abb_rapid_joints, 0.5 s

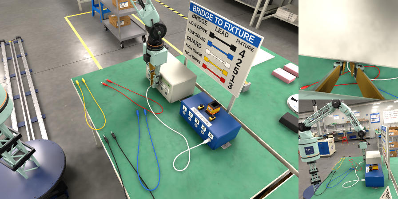R joints -44 66 84 0 29 -14, 661 619 62, 0 0 -100, 85 -53 0, 16. Torso joints 321. Base. Camera 1057 -214 841, -32 63 -71, 89 46 1
MoveAbsJ [-44.4,66.4,84.1,0.3,29.5,-13.6], vmax, fine, tool0;
g_MoveTo 15.7;
Set_torso [320.6];
Set_base [0.0,0.0,0.0];

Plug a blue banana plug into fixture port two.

MoveAbsJ [-44.3,65.1,85.1,0.2,29.6,-13.5], vmax, fine, tool0;
g_MoveTo 27.6;
